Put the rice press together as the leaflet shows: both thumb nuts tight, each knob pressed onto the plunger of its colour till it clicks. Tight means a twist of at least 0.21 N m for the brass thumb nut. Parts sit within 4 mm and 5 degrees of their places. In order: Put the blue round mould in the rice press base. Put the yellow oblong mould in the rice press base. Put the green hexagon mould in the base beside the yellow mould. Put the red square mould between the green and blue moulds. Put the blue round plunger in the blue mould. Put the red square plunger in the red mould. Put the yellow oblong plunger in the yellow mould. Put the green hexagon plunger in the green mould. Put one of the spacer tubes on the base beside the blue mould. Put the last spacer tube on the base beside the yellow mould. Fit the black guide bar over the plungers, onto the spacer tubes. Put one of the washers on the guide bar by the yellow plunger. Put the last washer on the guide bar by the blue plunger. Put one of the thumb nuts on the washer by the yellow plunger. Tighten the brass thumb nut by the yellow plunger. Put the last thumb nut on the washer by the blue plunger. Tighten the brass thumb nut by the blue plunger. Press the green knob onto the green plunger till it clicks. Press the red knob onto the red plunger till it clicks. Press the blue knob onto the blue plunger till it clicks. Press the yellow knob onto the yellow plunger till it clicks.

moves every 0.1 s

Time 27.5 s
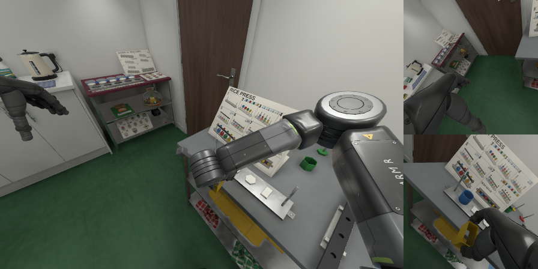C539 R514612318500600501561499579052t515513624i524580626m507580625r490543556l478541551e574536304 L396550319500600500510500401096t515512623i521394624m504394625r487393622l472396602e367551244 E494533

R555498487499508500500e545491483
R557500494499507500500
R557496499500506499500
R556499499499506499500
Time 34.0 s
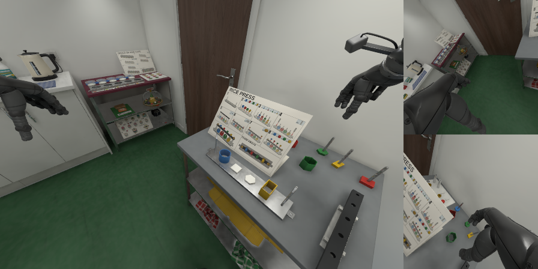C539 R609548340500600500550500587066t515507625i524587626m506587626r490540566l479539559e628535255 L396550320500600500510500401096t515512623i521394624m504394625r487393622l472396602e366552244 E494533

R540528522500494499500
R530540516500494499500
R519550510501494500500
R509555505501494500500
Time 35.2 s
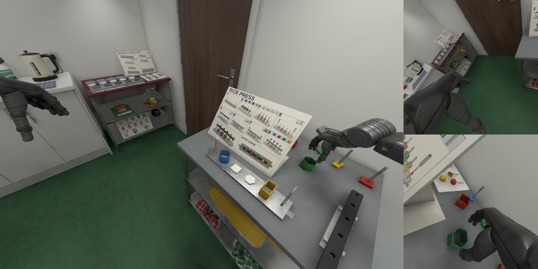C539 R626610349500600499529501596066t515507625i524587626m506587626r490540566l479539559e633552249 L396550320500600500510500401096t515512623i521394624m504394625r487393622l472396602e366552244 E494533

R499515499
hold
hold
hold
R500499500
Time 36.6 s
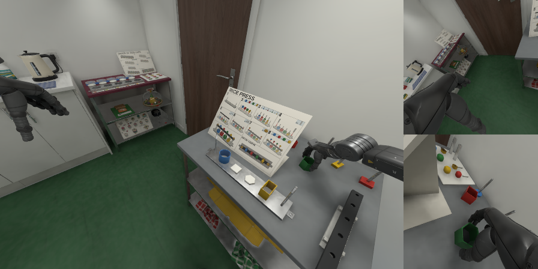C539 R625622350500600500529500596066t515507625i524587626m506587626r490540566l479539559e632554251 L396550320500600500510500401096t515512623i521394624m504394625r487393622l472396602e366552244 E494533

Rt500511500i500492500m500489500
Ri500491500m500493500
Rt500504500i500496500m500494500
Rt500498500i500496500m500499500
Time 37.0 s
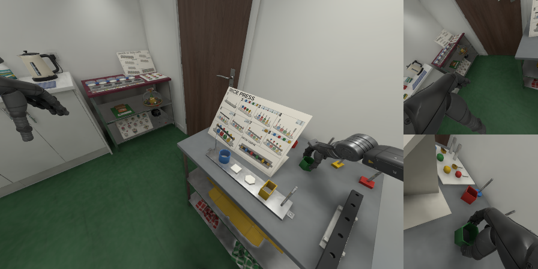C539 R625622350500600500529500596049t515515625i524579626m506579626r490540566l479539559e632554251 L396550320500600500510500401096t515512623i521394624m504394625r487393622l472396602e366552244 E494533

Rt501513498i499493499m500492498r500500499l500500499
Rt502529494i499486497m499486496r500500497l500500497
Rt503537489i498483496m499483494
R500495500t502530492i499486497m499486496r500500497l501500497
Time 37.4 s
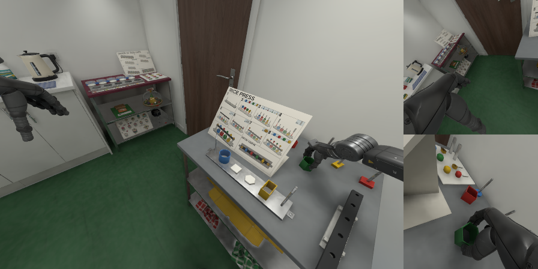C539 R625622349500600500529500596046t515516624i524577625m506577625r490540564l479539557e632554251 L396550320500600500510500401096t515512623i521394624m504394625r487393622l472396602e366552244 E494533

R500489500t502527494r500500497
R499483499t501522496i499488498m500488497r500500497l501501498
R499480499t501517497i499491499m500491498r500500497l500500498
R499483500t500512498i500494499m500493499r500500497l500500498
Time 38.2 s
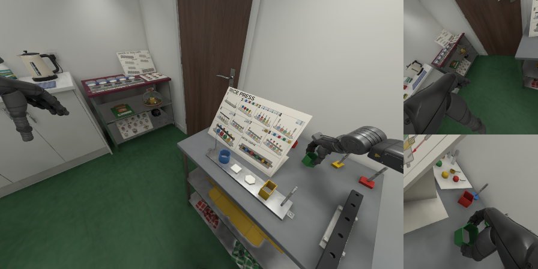C539 R625615350500600500529500596047t515515624i524577625m506577625r491541558l479540552e633553250 L396550320500600500510500401096t515512623i521394624m504394625r487393622l472396602e366552244 E494533

R500496499t501521497i499490499m500490498r499501499
R500486499500501500500t501522497l500501499
R500474499500503500500t501520497r500501499
R499460499500505500500t501518497i499491499r500501499
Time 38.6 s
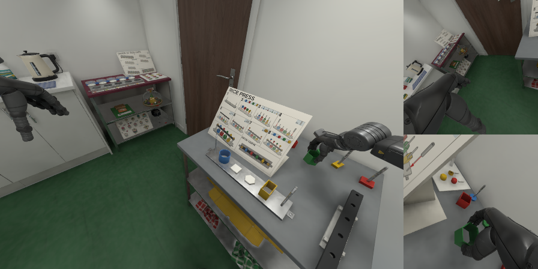C539 R625610349500600500531500595046t515516624i524577625m506577626r490542557l478542551e633553249 L396550320500600500510500401096t515512623i521394624m504394625r487393622l472396602e366552244 E494533

R499449499500507499500t501514498i499493499m500492498r500501499
R498443498499508499500t501512498i500494499m500493498r500501499
R495445495499508500500t501510499m500494499
R488451485500507500500i500495500
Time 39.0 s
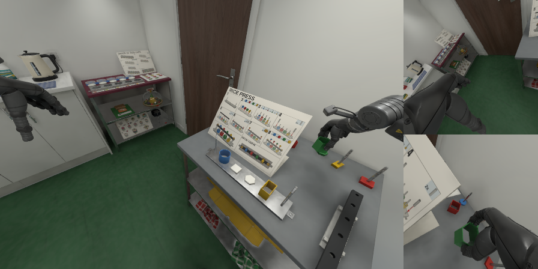C539 R625588349500600500541500591047t515515624i524576625m507577625r490543556l478542551e633550250 L396550320500600500510500401096t515512623i521394624m504394625r487393622l472396602e366552244 E494533

R479460473500507500500
R472477463499506499500t501512498i499495499
R465489459499505500500
R460497461499504500500t501510499i499496499
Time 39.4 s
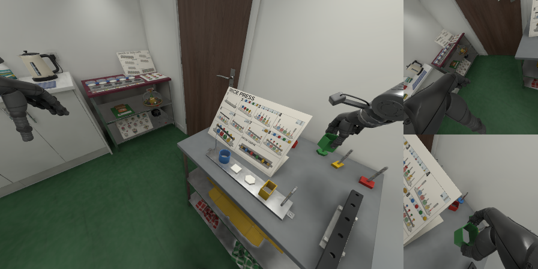C539 R614577335501600500549500587047t515515624i524577625m507577626r490543556l478542551e634551245 L396550320500600500510500401096t515512623i521394624m504394625r487393622l472396602e366552244 E494533

R455500465499504500500t501512498i500495499
R451500472499504500500t501515498i500493499m499492498
R448500478499505500500t501516498e494485517
R445500485499505500500e489475529
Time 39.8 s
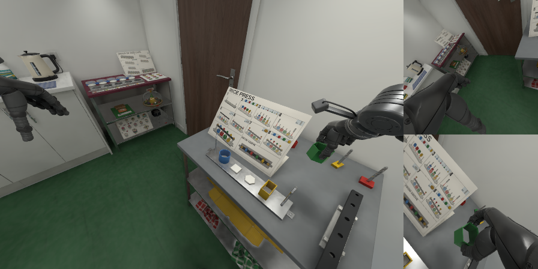C539 R594577323501600500554499584046t515515624i524577625m506577626r490543556l478542551e633549247 L396550320500600500510500401096t515512623i521394624m504394625r487393622l472396602e366552245 E494533

R444500492499505500500m500492498e485468536
R443501499499504501500t500515498i499493499
R444501506499504501500t500514498
R445503512499504500500m500493498
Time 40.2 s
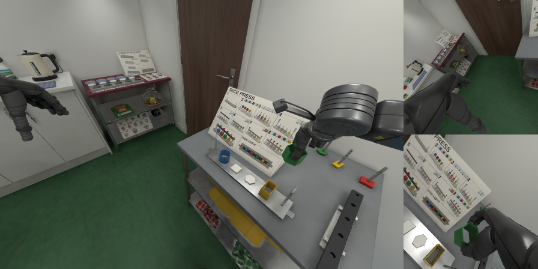C539 R571577322501600500560500580046t515515624i524577625m506577626r490543556l478542551e625536264 L396550320500600500510500401096t515512623i521394624m504394625r487393622l472396602e366552244 E494533

R449508516499504500500t501513498
R457521516500506500500i499494499
R468536512500508500500e468497536
R483548506500508500500t501515498
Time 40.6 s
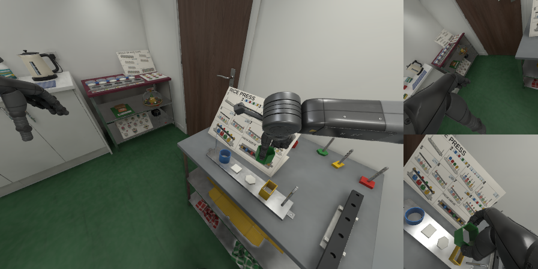C539 R553586328502600498567500574046t515515624i524577625m507576625r490543556l478542551e609530283 L396550320500600500510500401096t515512623i521394624m504394625r487393622l472396602e367552244 E494533

R495552502500508501500
R501554499500508501500t501516498i500493500m500492498
R502549499500507500500
R501540499500504500500
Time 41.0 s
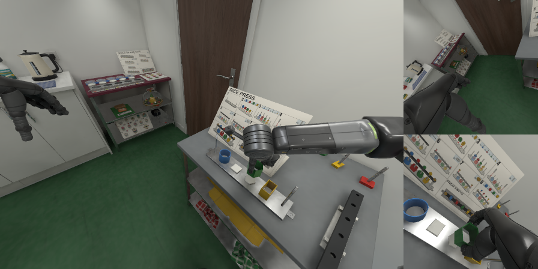C539 R552608329502600498575500566046t515515624i524577626m507577625r490543556l478542551e604538290 L396550320500600500510500401096t515512623i521394624m504394625r487393622l472396602e366552244 E494533

R500528499500502500500t501514498i499493499
R500514499t500513498i499494499m499493498
Rt500511499i499495499m499494499
Rt500510499
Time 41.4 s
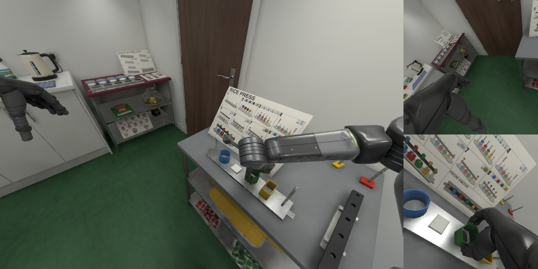C539 R551616328502600497576500565047t515515624i524577626m506576625r490543556l478542551e603542292 L396550320500600500510500401096t515512623i521394624m504394625r487393622l472396602e366552244 E494533

hold
Rt501513498
R501501499501500501500t501514498
R502504499502500501500m500493498
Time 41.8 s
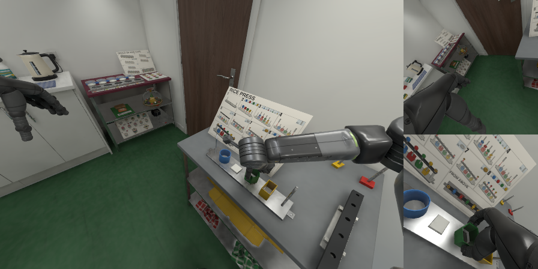C539 R551616329501600498576500565047t515515624i523577625m506577626r490543556l478542551e603543292 L396550320500600500510500401096t515512623i521394624m504394625r487393622l472396602e366552244 E494533

R502507499i500494499
R502508499
R501506499500500501500
R501503499
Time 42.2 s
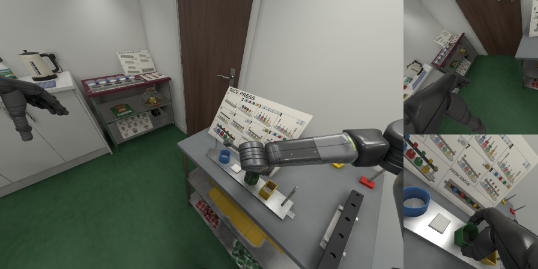C539 R552619329501600499576500565046t515515624i524576625m506576625r490543556l478542551e604544292 L396550320500600500510500401096t515512623i521394624m504394625r487393622l472396602e366552244 E494533

R501500499
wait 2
Rt500507499i500497500m500496499
Rt500501500i500500501m500499500
Rt500499500i500501500m500501500
Rt500499500i500502500m500502500
Rt500498500i500502499m500502500
Rt500497500i500503500m500503500
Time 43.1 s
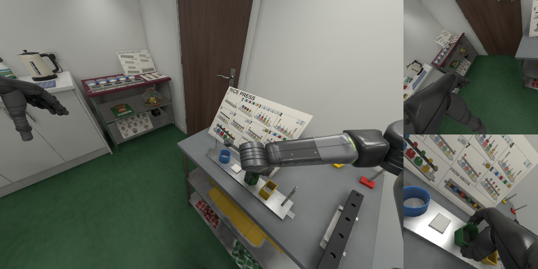C539 R552619329500600499576500565052t515512624i524579625m506579625r490543556l478542551e604545292 L396550320500600500510500401096t515512623i521394624m504394625r487393622l472396602e366552244 E494533

Rt500496500i500505500m500505500r500499504l500499503
Rt500498500i500504500
Rr500497504l501498506
Rr500499505
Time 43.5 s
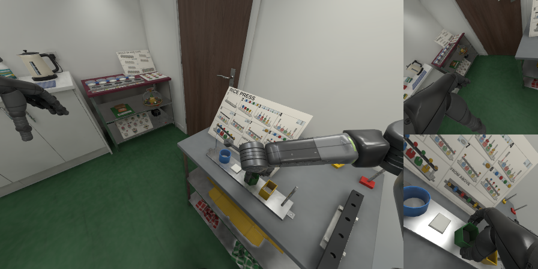C539 R552619328500600499576500565059t515510624i524583625m506583625r490540561l479540556e604545292 L396550320500600500510500401096t515512623i521394624m504394625r487393622l472396602e366552244 E494533

Rr500499505l500500503
Rr500500504l500500502
Rl500500502
hold
Rr500500501
R500497499
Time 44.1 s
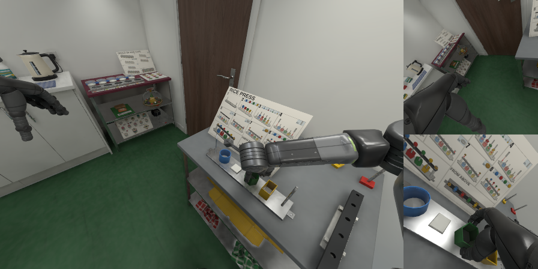C539 R552619328500600499576500565059t515510624i524583625m506583625r490540565l478540559e604545292 L396550320500600500510500401096t515512623i521394624m504394625r487393622l472396602e366552244 E494533

R500488499
R500476499t500498500i500503500m500503500e501485496
R501467499
R501463499
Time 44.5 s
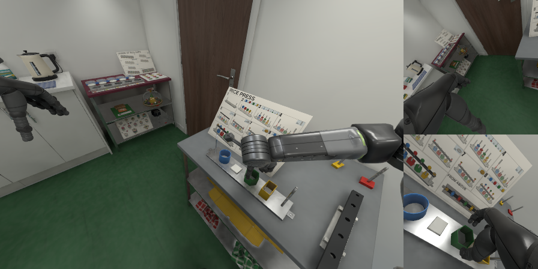C539 R552611329500600499576500565062t515509624i524586625m506586625r490540566l479540559e604540290 L396550320500600500510500401096t515512623i521394624m504394625r487393622l472396602e366552244 E494533

R501469499
R500476500
R501487499
hold
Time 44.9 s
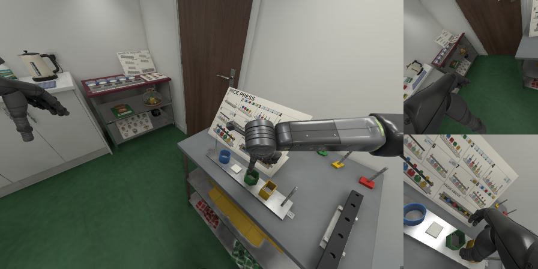C539 R552601329500600499576500565063t515508624i524586625m506586625r490540566l479540559e605536288 L396551320500600500510500401096t515512623i521394624m504394625r487393622l472396602e366552244 E494533

hold
hold
B498498503
B490495510
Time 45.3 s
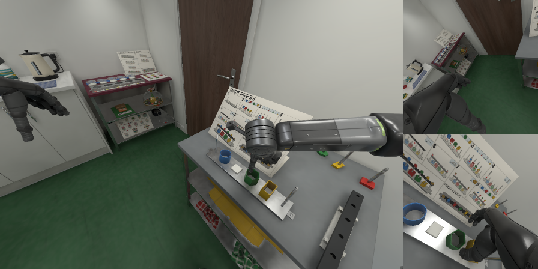C539 R552601328500600499576500565063t515508624i524586625m506586625r490540566l478540559e606536288 L396551320500600499510499401096t515512623i521394624m504394625r487393622l472396602e367552245 E494533

B479492519
B469487529
B459483538
B452479544
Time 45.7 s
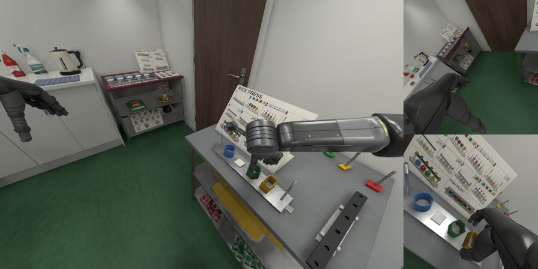C539 R552601328500600499576500565063t515508624i524586625m506586625r490540566l479540559e607536288 L396550319500600500510500401096t515512623i521394624m504394625r487393622l472396602e366551248 E494533

B447476549
B444475553
R501501502 B441474556
B442474555
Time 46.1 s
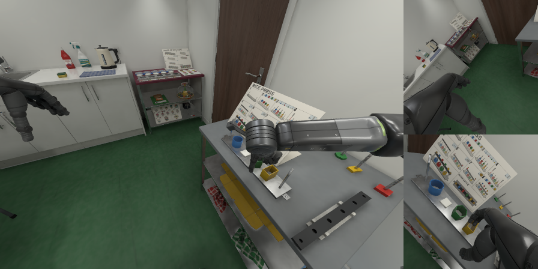C539 R552601329500600499576500565063t515508624i524586625m506586625r490540566l479540559e606536289 L396551320500600500510500401096t515512623i521394624m504394625r487393622l472396602e366552250 E494533

B444474553
B448477549
B455480543
B462484536
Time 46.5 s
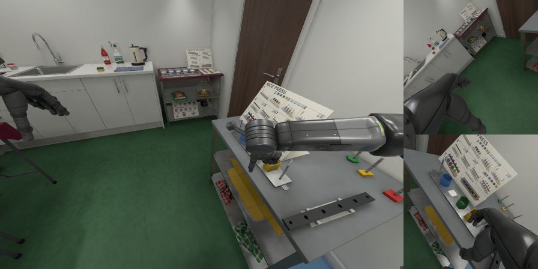C538 R552601329500600499576500565063t515508624i524586625m506586625r490540566l478540559e605536289 L396550320500600500510500401096t515512623i521394624m504394625r487393622l472396602e366552245 E494533

B472488526
B482493516
B492497507
B495495506
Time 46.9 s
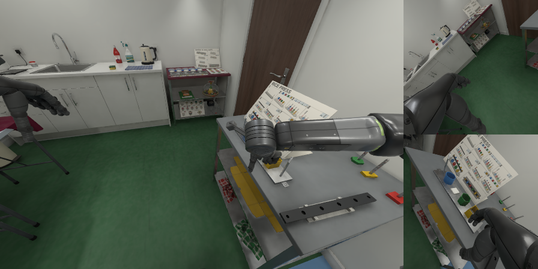C538 R552601329500600499576500565063t515508624i524586625m506586625r490540566l479540559e605536290 L396550320500600500510500401096t515512623i521394624m504394625r487393622l472396602e366552246 E494533

B491488513
B483480524
B475471533
B469463541
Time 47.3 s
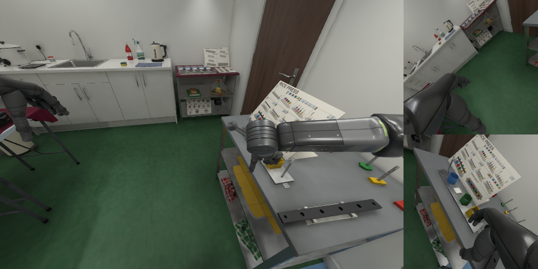C539 R553601328501600499576500565063t515508624i524586625m506586625r490540566l479540559e608536286 L397551319500600499510499401096t515512623i521394624m504394625r487393622l472396602e368551243 E494533

B465458547
B462454552
B460451556
B459449558
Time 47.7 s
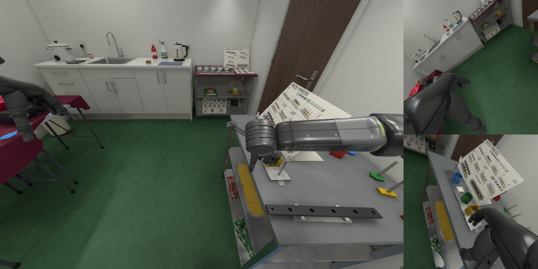C539 R552601329500600499576500565063t515508624i524586625m506586625r490540566l479540559e605536288 L396551320500600500510500401096t515512623i521394624m504394625r487393622l472396602e365552250 E494533

B459449558
B461452554
B463455551
B468461545
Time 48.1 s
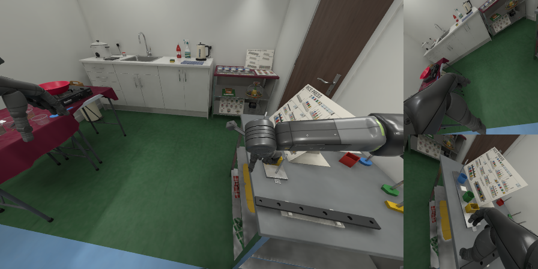C539 R552601329500600499576500565063t515508624i524586625m506586625r490540566l479540559e604536289 L396550320500600500510500401096t515512623i521394624m504394625r487393622l472396602e364552249 E494533

B473467538
B478474530
B485483520
B493492510
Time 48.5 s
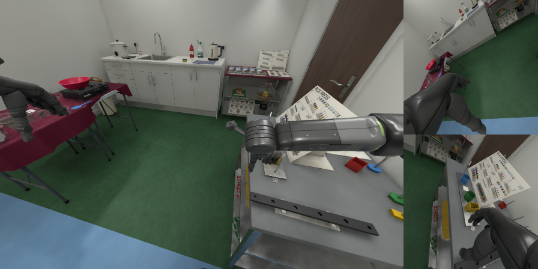C538 R551601329500600499576500565063t515508624i524586625m506586625r490540566l479540559e604536289 L395550320500600500510500401096t515512623i521394624m504394625r487393622l472396602e365552246 E494533

hold
hold
hold
hold
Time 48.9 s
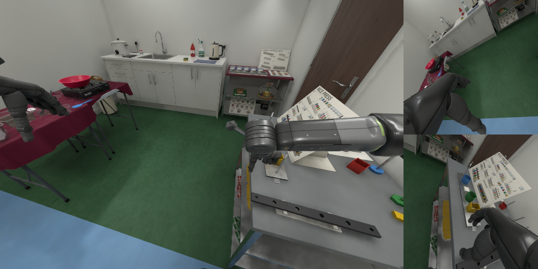C539 R552601329500600499576500565063t515508624i524586625m506586625r490540566l479540559e606536288 L396551320500600500510500401096t515512623i521394624m504394625r487393622l472396602e367552244 E494533

hold
R502488498
R501475499501501501500
R500459499501502501500
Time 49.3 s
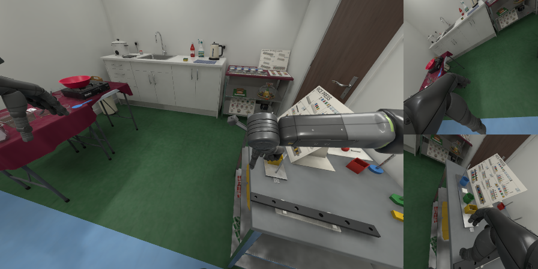C539 R552595329500600500577501564063t515508624i524586625m506586625r490540566l479540559e606534287 L396551320500600500510500401096t515512623i521394624m504394625r487393622l472396602e366552244 E494533

R500449499501502501500e499468487
R501444499502502501500e496456481
R501442498502502501500e496460480
R503443498501502501500e496466480
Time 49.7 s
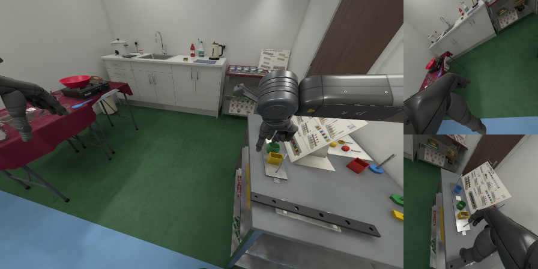C539 R552571328498600502578500562063t515508624i524586625m506586625r490540566l479540559e605519280 L396550320500600500510500401096t515512623i521394624m504394625r487393622l472396602e366552244 E494533

R507444500501503501500e498472480
R517447501502503501500e505483480
R527452501502503501500e513494480
R540464501502502501500e521503478
